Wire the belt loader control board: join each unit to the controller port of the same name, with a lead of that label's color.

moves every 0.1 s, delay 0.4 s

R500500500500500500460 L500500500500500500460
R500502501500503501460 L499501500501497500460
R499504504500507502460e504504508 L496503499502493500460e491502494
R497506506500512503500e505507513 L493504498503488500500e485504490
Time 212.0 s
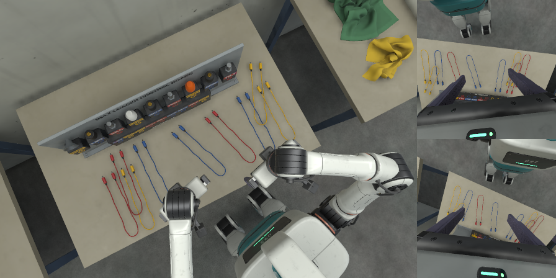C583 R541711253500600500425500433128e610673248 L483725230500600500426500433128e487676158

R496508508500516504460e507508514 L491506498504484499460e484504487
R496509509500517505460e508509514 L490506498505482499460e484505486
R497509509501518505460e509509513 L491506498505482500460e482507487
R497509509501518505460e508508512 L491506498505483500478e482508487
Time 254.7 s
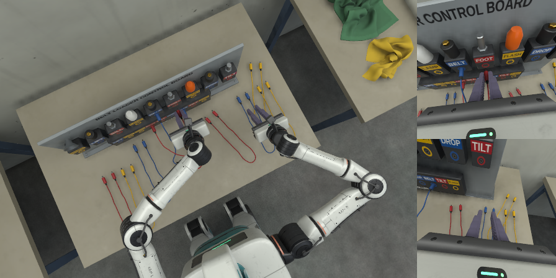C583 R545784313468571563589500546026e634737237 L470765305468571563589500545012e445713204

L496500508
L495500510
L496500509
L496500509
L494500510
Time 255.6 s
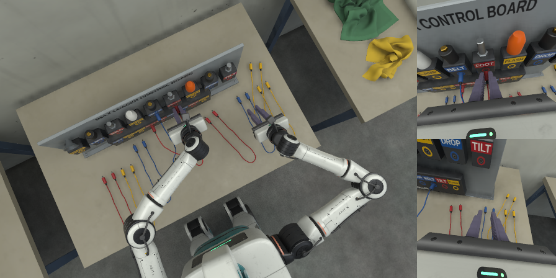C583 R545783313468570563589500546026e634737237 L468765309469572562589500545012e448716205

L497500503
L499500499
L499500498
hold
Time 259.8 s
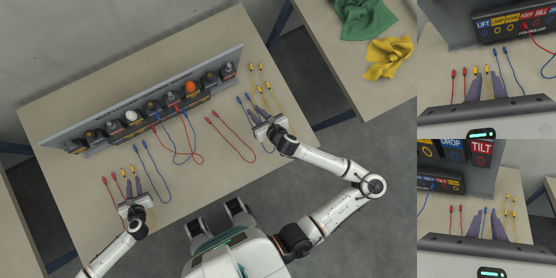C583 R545784313468571563589500546026e634736237 L417805240472571565592500539026e389732143

L492515520
L492516521
L494516517
L496515511e502505511
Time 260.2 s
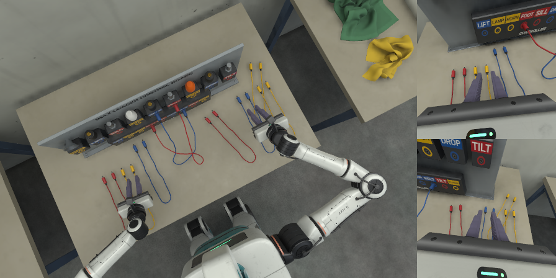C583 R545784313468571563589500546026e634736237 L416807243472571565592500540026e389733146

L497513506e503503510
L498512504e501503506
L499507502e500504502
hold
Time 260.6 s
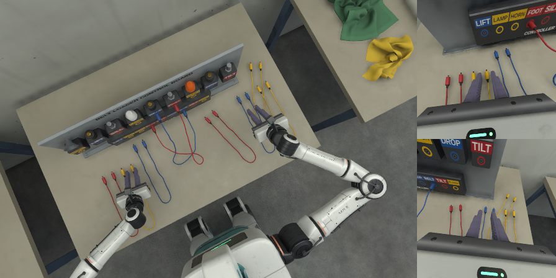C583 R545784313468571563589500546026e634737237 L413814251473571565592500539026e390736152

hold
L501500500500500501474
L500500500
hold
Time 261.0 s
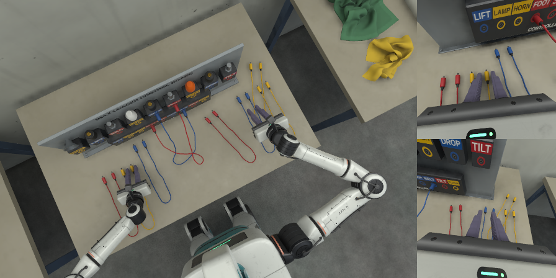C583 R545784313468571563589500546026e634737237 L412818252473571565592500539026e390737154

hold
hold
hold
hold
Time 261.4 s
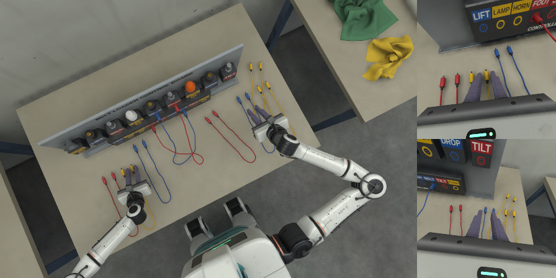C583 R545784313468571563589500546026e634737237 L412818252472570565592500539026e390737154

hold
L502489495
L505478491
L508470496
L511469507499499500500e505481509
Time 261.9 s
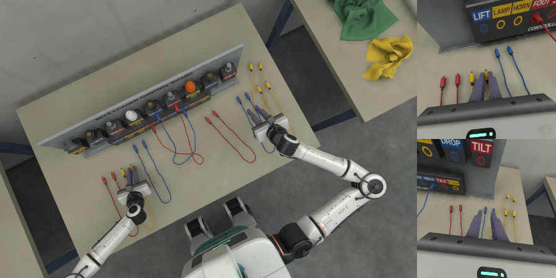C583 R545784313468571563589500546026e634737237 L412818252472570565592500539012e390737154

L512475524499497500500e510481527
L512482538500496500500e515485539
L512486542500496500500
L511487540501497500500
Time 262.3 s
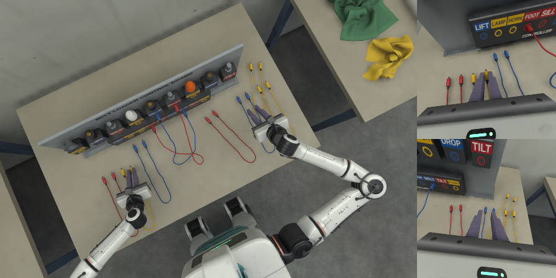C583 R545784313468571563589500546026e634737237 L415807251472571565592500539012e391732152

L506492534501498500500
L499498527
L495502521
L494504516
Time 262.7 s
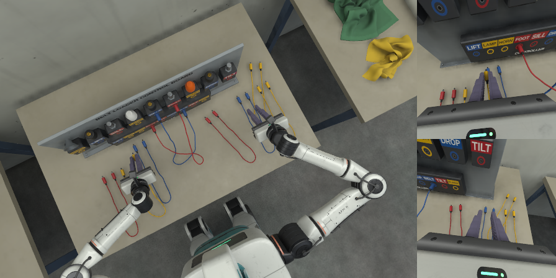C583 R545784313468571563589500545026e634737237 L420800268468571563590500544012e398727170

L496503509500500500500
hold
hold
hold
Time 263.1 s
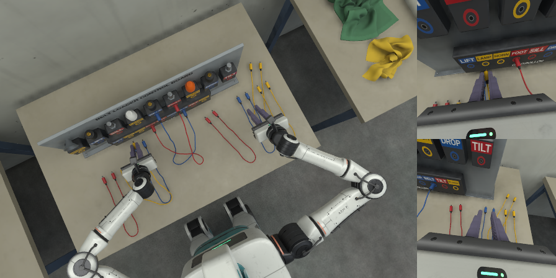C583 R545784313468571563589500546026e634737237 L419800278468571563589500545012e401728176

hold
L497500504e502497502
L495499508
L495499509
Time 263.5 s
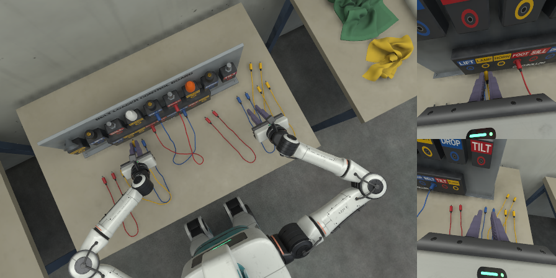C583 R545784313468571563589500546026e634737237 L418800279468571563589500545012e401729176

L496500509
L496500509
L494499510
L494499510
